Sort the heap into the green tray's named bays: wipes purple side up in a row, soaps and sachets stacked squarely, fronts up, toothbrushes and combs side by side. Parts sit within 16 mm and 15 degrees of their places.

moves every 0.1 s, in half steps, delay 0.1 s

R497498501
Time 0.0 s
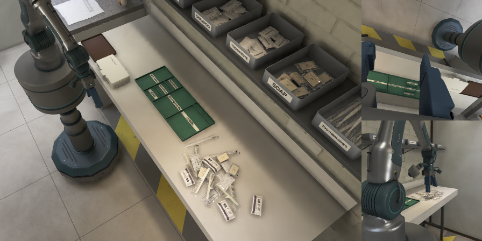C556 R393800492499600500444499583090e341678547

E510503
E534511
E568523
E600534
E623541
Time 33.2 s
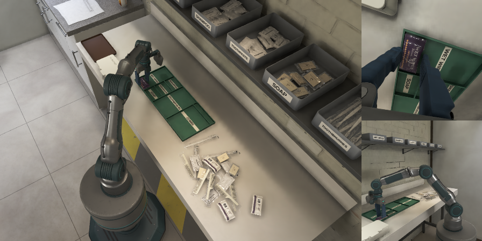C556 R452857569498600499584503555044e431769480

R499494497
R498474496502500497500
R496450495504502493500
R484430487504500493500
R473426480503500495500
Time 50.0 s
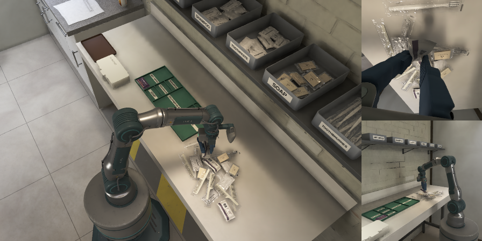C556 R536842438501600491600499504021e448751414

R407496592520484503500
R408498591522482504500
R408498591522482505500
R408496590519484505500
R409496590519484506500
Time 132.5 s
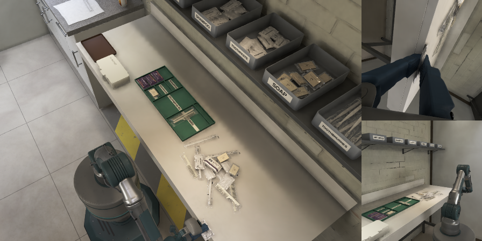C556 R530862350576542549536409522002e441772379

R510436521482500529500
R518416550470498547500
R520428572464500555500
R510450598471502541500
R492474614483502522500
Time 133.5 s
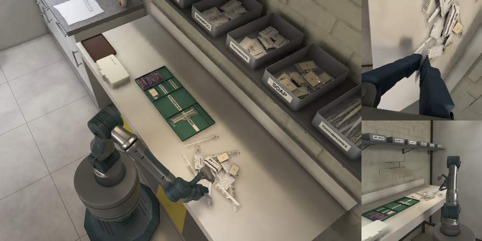C556 R530846389550581531568441543002e427751419

R475500626500498504500
R474498626500500504500
R473498628500500504500
R473498628498498503500
R475498626498498503500
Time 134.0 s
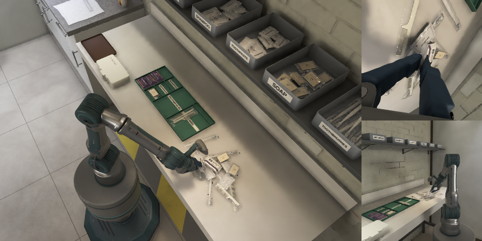C556 R524846423547583530571445544002e414748431

R476498627500498504500
R475498629500500504500
R475500629500500504500
R473498628500498504500
R475498626501498506500
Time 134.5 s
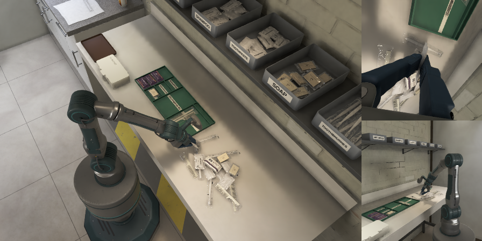C556 R518846455544586527572449546002e405748434

R476498627500500504500
R476500627498500506500
R475500629498498506500
R477498627501498506500
R476500627501498506500
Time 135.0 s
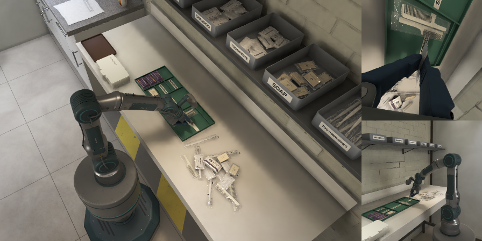C556 R512847488540588524574453547002e409748435

R474500626500500504500
R475500629500500504500
R475498629498498506500
R477500627498498506500
R477500625500500504500
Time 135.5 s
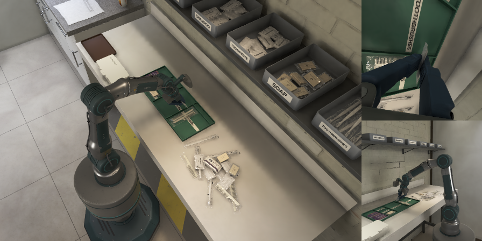C556 R506847521537590523576457548002e419749447

R477500625500500504500
R477500625500500504500
R478502624498498506500
R479504612
R482510595501500503500
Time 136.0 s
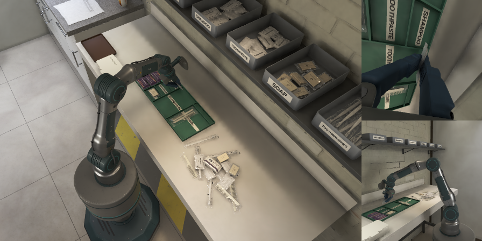C556 R500848554533592520578461549002e428755467

R488528559501500503500
R496542526
R500538504
R499526497
R500512496
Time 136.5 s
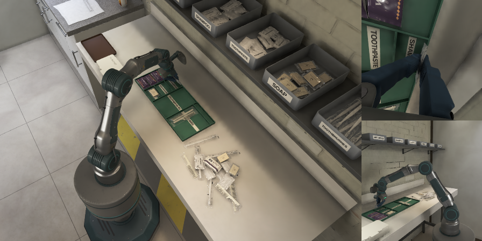C556 R497855569531593520578463550002e432761478

hold
R499496497
hold
hold
hold
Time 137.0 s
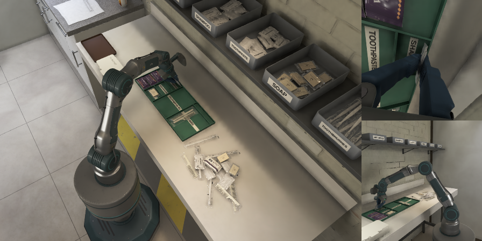C556 R497857568531593520578463550002e432762479

R500498496
R502496494
hold
hold
hold
R499498497500500500503
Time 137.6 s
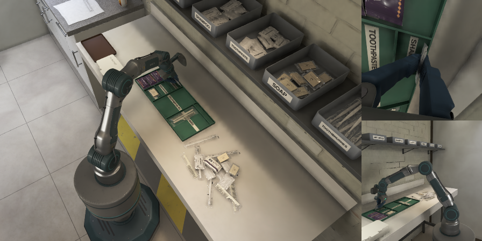C556 R498857568531593520578463550002e432762478

hold
hold
hold
R498498499500500500508
hold
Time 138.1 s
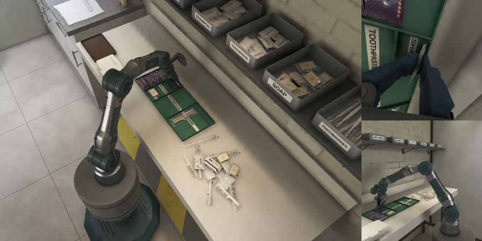C556 R498857568531593520578463550012e432762478

R499496497500500500512
R499492497496500507500
R499490497490500515500
R500490500487500520500
R498492499488500519500
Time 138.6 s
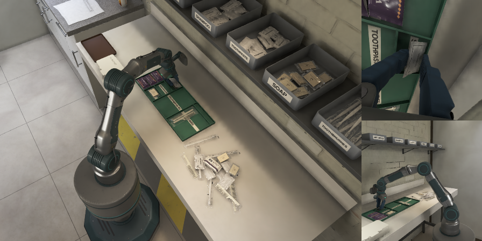C556 R498856568525596516581471551028e434763480

R499492497494500513500
R498494496498500506515
hold
hold
hold
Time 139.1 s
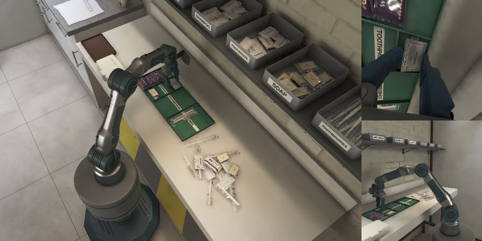C556 R497855568517598511583479552043e437766483

R499498497500500500512
hold
hold
hold
R499494497
R499478497496500507500
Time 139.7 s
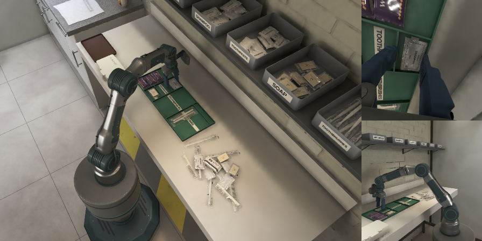C556 R497855568517598511583480552055e437766483

R499460494491500513500
R490448486488500519500
R480446480488500519500
R475448477490500515500
R476458478491500513500
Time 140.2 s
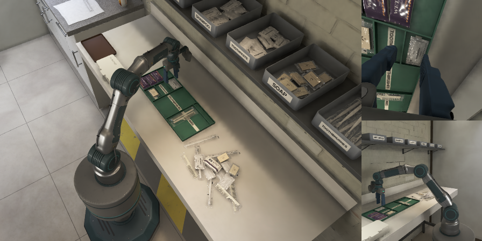C556 R496846566506600504584493553055e439768485

R485476483
hold
R498498496
hold
R500496493500500500490
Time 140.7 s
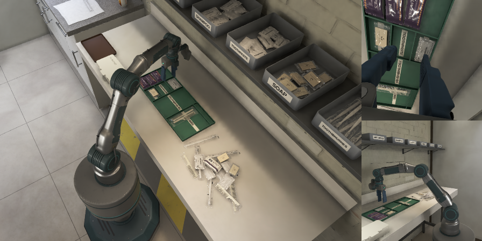C556 R492841564500600500584500553055e439767484

R502496463
R506494428500504500500
R509492394500506500500
R510492379500506500500
R511492371500506500500
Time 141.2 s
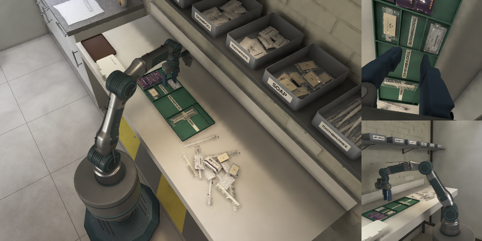C556 R494840548500600500586500551045e437761475

R511492369500506500500
R509492369498506499500
R509492370498506499500
R511492369497506501500
R511494370497506501500
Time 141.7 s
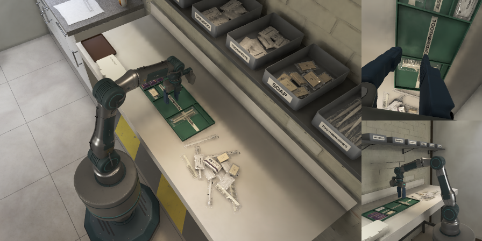C556 R496839514500600501588499547045e427752454

R512494371498506499500
R510492370498506499500
R511492369496506498500
R512494370496506500500
R512494371497506501500
